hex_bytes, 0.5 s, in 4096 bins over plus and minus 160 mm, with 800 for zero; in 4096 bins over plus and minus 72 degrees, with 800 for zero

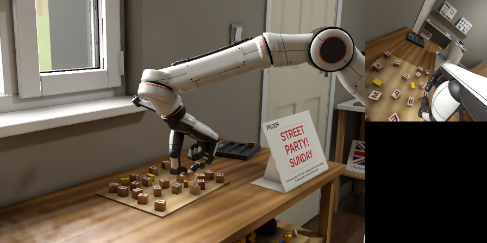R 25 403 1153, -2 100 -1, 77 2 63, 7, tips 24 46 155, 25 85 157, 9 64 90, -15 60 80, -32 60 73. Base. Camera 1218, 0 21 98, 100 -1 0

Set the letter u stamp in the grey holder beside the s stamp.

A75E687E083A7E04A1FFF800800800800800800800800800800800800800800800800800800
